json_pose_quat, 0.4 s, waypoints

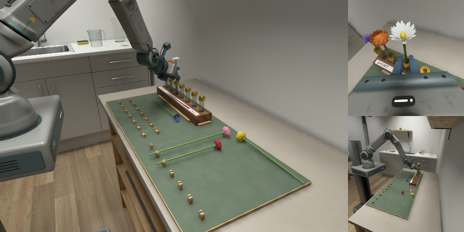R 652 312 955, 65 49 -58, 60 -80 1, 17. Base. Camera 312 -679 1273, 28 85 -44, 95 -33 -2
{"arm": {"position": [0.652, 0.312, 0.955], "rotation": [0.142, -0.842, -0.284, -0.437], "gripper": 0.017}, "base": [0.000, 0.000, 0.000]}

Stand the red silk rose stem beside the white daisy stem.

{"arm": {"position": [0.637, 0.297, 0.964], "rotation": [0.141, -0.849, -0.280, -0.426]}}
